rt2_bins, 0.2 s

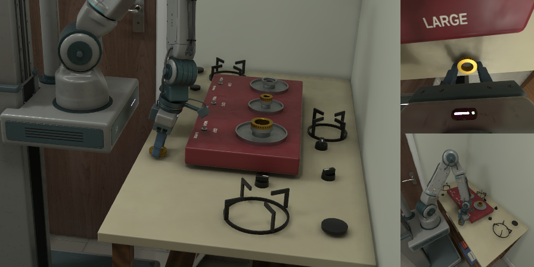R 294 -99 841, -25 0 -97, -2 -100 0, 46. Base. Camera 597 -1652 1627, -11 90 -42, 99 14 3

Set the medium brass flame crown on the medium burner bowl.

0 128 128 128 128 128 128 242 128 128 128
